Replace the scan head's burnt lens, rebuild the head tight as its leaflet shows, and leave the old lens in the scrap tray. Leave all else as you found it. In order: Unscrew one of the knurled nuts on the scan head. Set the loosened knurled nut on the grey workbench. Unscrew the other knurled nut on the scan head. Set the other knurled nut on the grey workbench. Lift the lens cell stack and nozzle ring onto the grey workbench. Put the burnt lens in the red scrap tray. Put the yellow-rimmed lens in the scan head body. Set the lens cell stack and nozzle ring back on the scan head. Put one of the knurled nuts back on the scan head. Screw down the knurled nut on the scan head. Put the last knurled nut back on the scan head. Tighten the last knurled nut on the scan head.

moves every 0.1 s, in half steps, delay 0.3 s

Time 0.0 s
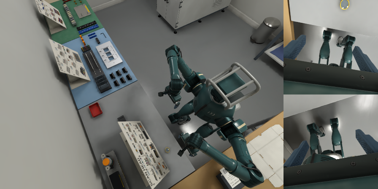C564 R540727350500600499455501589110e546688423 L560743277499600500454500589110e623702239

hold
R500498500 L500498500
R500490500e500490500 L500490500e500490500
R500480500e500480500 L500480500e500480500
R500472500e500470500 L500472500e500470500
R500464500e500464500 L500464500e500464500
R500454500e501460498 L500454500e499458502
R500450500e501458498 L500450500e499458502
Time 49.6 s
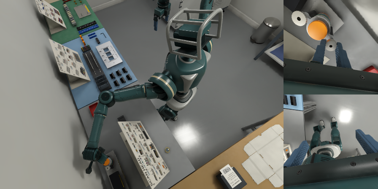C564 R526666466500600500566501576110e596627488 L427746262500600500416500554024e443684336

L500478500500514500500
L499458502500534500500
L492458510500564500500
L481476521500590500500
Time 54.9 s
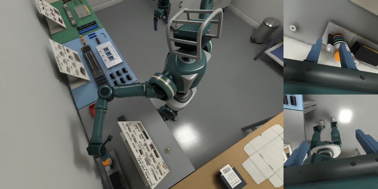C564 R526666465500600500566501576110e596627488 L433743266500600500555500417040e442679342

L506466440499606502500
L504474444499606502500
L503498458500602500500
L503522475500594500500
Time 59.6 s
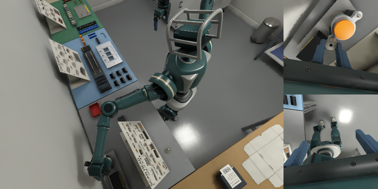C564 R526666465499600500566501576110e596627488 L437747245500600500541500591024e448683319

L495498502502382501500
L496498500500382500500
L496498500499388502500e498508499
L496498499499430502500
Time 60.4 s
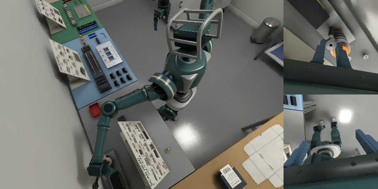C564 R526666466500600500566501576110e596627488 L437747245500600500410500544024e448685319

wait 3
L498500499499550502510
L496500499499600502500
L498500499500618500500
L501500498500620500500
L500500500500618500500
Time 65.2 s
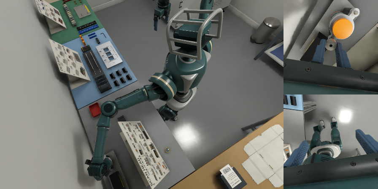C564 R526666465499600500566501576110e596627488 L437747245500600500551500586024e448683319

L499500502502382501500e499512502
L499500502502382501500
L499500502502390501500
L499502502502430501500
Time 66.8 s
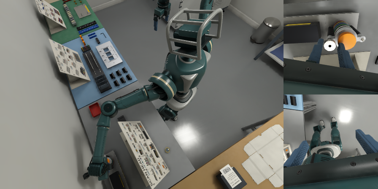C564 R526666466500600500566501576110e596627488 L436747245500600500492500600034e448684319

L500500500499620502500
L498500499499618502500
L500500500500618500500
L500500500500618500500
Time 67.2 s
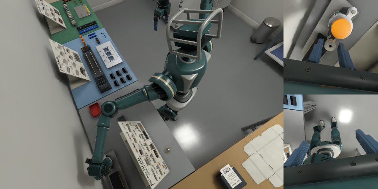C564 R526666465499600500566501576110e596627488 L437747245500600500573500568034e448684319

L500500500500620500500
L500500500500620500500
L500500500499618502500
L500500500499618502500
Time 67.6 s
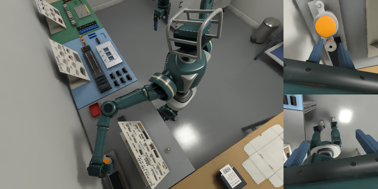C564 R526666466500600500566501576110e596627488 L436747245500600500599500486034e448682318

L500500500500618500500e500500500
L500500500500618500500
L500502500500618500500
L500500500500618500500
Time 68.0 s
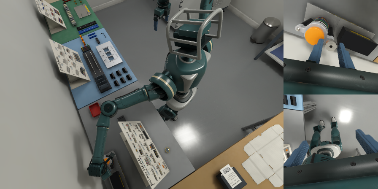C564 R526666466500600500566501576110e596627489 L436747245500600500551500414034e448681318

L500500500500620500500
L500500500500620500500
L500500500500602500485
L500500500502518501500
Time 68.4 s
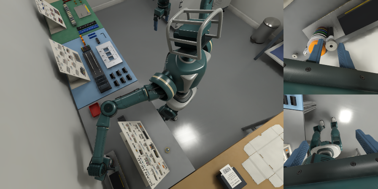C564 R526666465500600500566501576110e596627489 L436747245500600500465500406034e449680318

L500500500502430501500e500510500
L500500500500390500500
L500500500498382499500
L502500501501380498495
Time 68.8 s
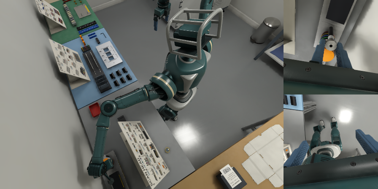C564 R526666466500600500566501576110e596627488 L436747245500600500419500442024e449679318

L502500501501380498500
L502500501500380500500
L501500503500382500500
L501500503501382498500
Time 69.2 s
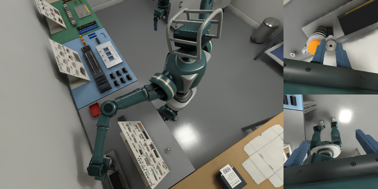C564 R526666465500600500566501576110e596627488 L436747245500600500491500400024e449680318

L501500503503380499500
L501500503502380501500
L501500503500382500500e498508506
L500498504501382498500
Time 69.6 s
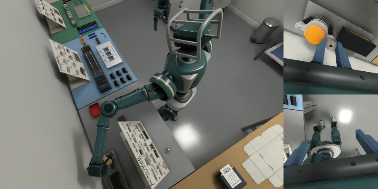C564 R526666465500600500566501576110e596627488 L436747244500600500572500431024e448681318

L500498504503380499500
L500498504502380501500
L499498504500382500500
L499498504500382500500
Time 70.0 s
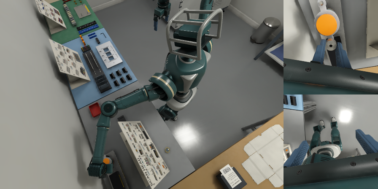C564 R526666465500600500566501576110e596627488 L437747244500600499599500514024e448683318

L499498504502382501500
L499498502502382501500e500508500
L499498502502380501500
L497498501500380500500
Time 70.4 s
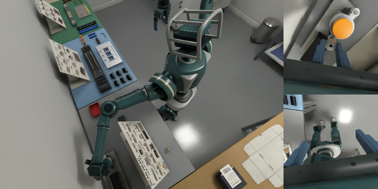C564 R526666465500600500566501576110e596627488 L437747245500600499551500586024e448683319

L497498501500382500500
L498498499500382500500
L498498499500390500500
L500498500500430500500
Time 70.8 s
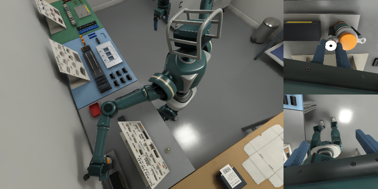C564 R526666465500600500566501576110e596627488 L437747245500600500464500593024e448684319

hold
hold
hold
hold
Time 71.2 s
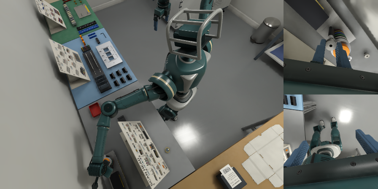C564 R526666465500600500566501576110e596627488 L437747245500600500411500545024e448684319

hold
L501498498
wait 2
L501496498500548500510
L501498498500598500500
L500498500500618500500e499502502
L499500502500620500500
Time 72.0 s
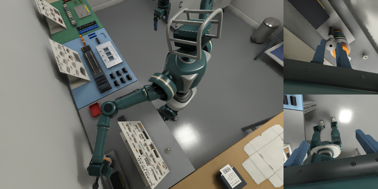C564 R526666466500600500566501575110e596627488 L437747245500600500412500548024e448684319

L499500502502620501500
L500502500502620501500
L501500498499618502500
L498500499499618502500
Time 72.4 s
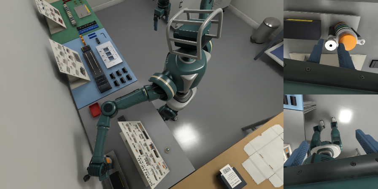C564 R526666465499600500566501576110e596627488 L437746245500600500481500598034e448684319

L497500501500618500500
L500500500498618499500e499502504
L500500500500620500500
L500500500500620500500
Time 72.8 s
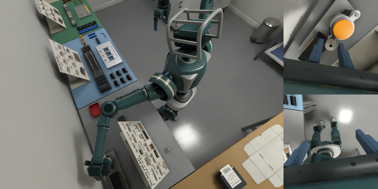C564 R526666466500600500566501576110e596627488 L436746245500600500565500576034e448683318

L500500500499618502500
L499500502499618502500
L499500502500620500500
L500500500500620500500
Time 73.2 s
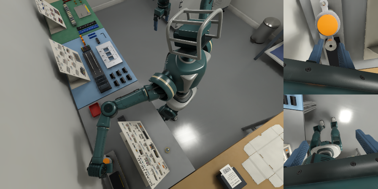C564 R526666466500600500566501576110e596627488 L437747245500600500600500497034e448683318

L501500498500618500500e501500498
L500502500500618500500
L500502500499618502500
L500500500499618502500
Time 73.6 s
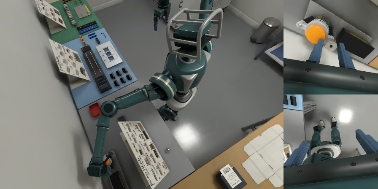C564 R526666466500600500566501576110e596627488 L436747245500600500560500420034e449681318

L500500500500620500500
L500500500500620500500
L500500500500618500500e500500500
L500500500500602500485
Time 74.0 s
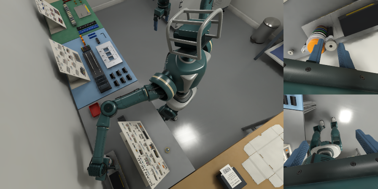C564 R526666466500600500566501576110e596627488 L436747245500600500475500403034e449680318

L500500500500520500500
L500500500500430500500
L500500500500388500500
L500500500500380500500
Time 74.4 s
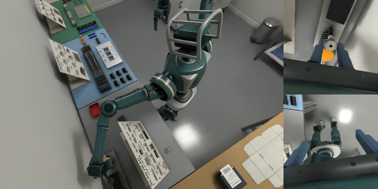C564 R526666466500600500566501575110e596627488 L436747245500600500415500447026e449680318

L502500501501380498500
L502500501501380498500
L502500501500382500500
L501500503500382500500
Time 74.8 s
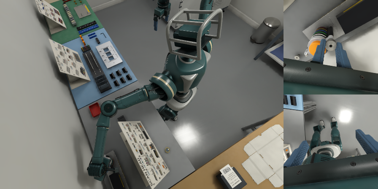C564 R526666465500600500566501576110e596627488 L436747245500600500480500402024e449680318

L501498503501382498500
L503498503503380499500
L503498503500380500500e497512503
L501498503500380500500
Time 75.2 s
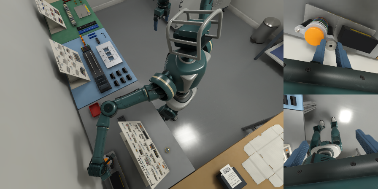C564 R526666465500600500566501576110e596627488 L436747245500600500564500423024e448681318

L501498503503382499500
L500498504503382499500
L500498504500380500500
L500498504500380500500
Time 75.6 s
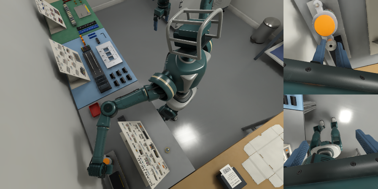C564 R526666465500600500566501576110e596627488 L436747244500600500600500503024e448683319

L500498504503382499500
L500498504502382501500
L500498504502382501500
L501498503502380501500
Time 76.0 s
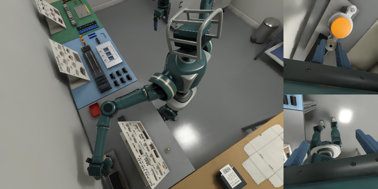C564 R526666465500600500566501576110e596627489 L437747245500600499560501580024e448683319

L501498503503380499500e501510498
L501498503503382499500
L501498503502382501500
L501498503500388500500
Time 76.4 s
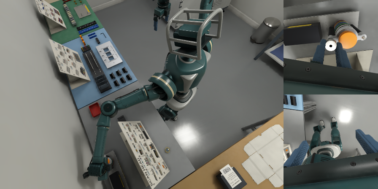C564 R526666465500600500566501575110e596627489 L437747245500600499475500597024e448683319

L501498503500430500500
L501498503500476500500
hold
hold
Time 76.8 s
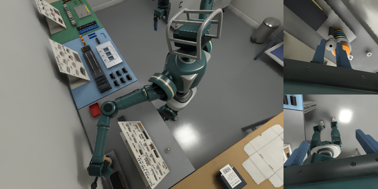C564 R526666465500600500566501576110e596627488 L437747245500600500412500548024e448685319

L502498501502550501510
L502498501500600500500
L502500501500618500500
L499500502500620500500
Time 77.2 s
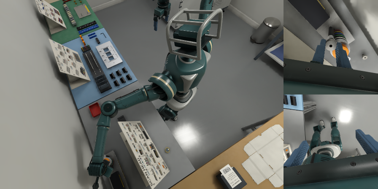C564 R526666465500600500566501576110e596627488 L437747245500600500412500548024e448685319

L498500499500618500500e500504500
L498500499500620500500
L500502500500620500500
L500500500500620500500
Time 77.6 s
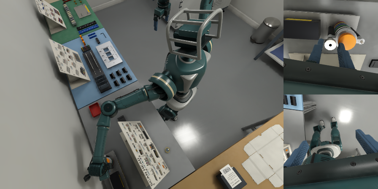C564 R526666465500600500566501576110e596627488 L437746245500600500480500598034e448683319

L500500500499618502500
L500500500499618502500
L500500500500618500500
L498500499498618499500
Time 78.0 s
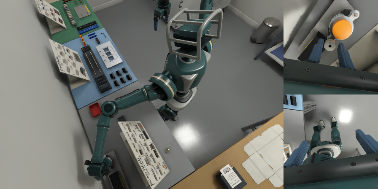C564 R526666466500600500566501576110e596627488 L437746245500600500565500576034e448683319

L498500499499618502500e499504502
L500500500500620500500
L501502498500620500500
L500502500500618500500
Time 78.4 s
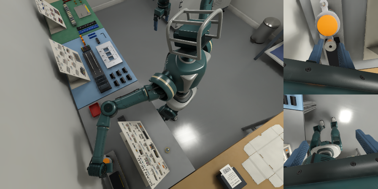C564 R526666465500600500566501576110e596627488 L436747245500600500600500497034e448682319

L500500500500618500500
L499500502500620500500
L500500500499620502500
L500500500499618502500
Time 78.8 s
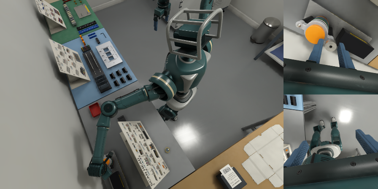C564 R526666465500600500566501576110e596627488 L437747245500600500560500420034e448682318

L500500500500618500500
L500500500500620500500
L500500500500618500500
L500500500500602500485
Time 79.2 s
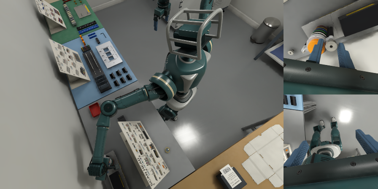C564 R526666465500600500566501576110e596627488 L436747245500600500475500403034e448680318

L500500500500520500500e499508497
L500500500500430500500
L500500500501388498500
L500498500501380498500
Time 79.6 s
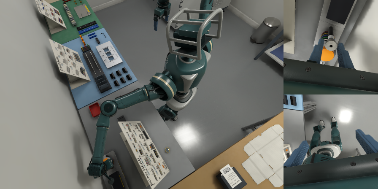C564 R526666466500600500566501576110e596627488 L436747245500600500416500446028e449679318

L502498501500382500494
L502498501500380500500
L502498501500380500500
L502498501500382500500
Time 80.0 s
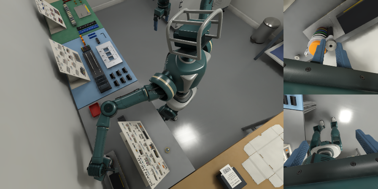C564 R526666465500600500566501576110e596627488 L436747245500600500480500402024e449681318

L502498501503382499500
L501498503503380499500
L501496503500382500500
L501496503500382500500
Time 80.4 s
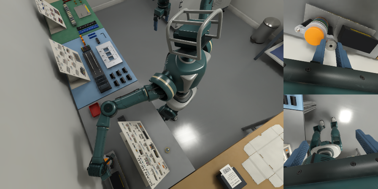C564 R526666465500600500566501576110e596627488 L436747244500600500564500423024e448681318

L501496503501382498500e499512504
L501496503501380498500
L499496502500380500500
L499496502500382500500
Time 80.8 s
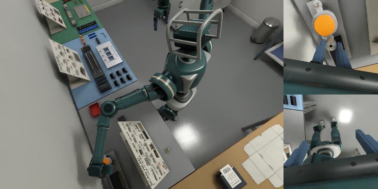C564 R526666465500600500566501576110e596627488 L436747244500600500600500502024e448682318

L499496502502382501500
L499496502500382500500
L497496501500382500500
L497494501500380500500
